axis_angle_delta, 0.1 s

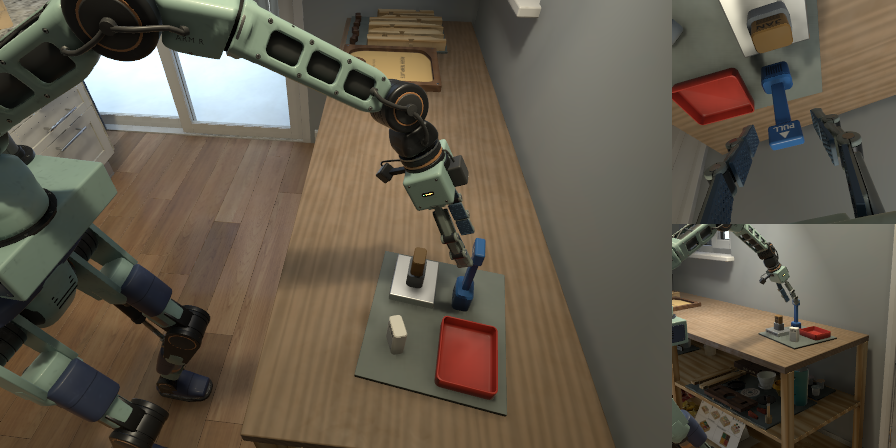R 786 138 177, 50 -5 -86, 9 100 0, 68. Camera 655 -371 707, -13 69 -71, 98 18 -1

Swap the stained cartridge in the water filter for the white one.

position: -4.7 1.2 -1.9; rotation: -0.14 0.99 -0.10 0.2; gripper: 6.8
